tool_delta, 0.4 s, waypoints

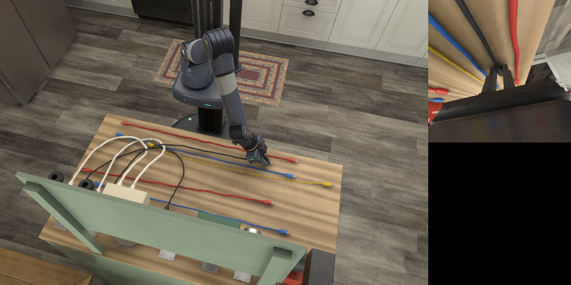R 207 1272 723, 53 83 -13, 23 0 97, 16. Base. Camera 1288, -1 84 54, 100 1 0

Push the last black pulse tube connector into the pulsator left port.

R486499474501500502484 B500500500
